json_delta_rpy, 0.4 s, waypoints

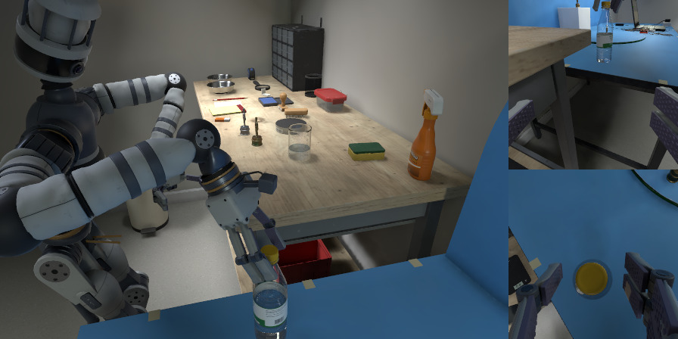R 430 -492 954, 42 -28 -87, -56 -83 -1, 70. L 298 -84 853, 40 -89 -21, -91 -41 -1, 120. Camera 317 -929 1352, 18 87 -45, 98 -22 -3

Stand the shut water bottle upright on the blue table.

{"right": {"position": {"x": -2.4, "y": 1.1, "z": 5.7}, "grip": 0.62}, "left": {"position": {"x": 0.3, "y": -0.2, "z": -0.3}}}
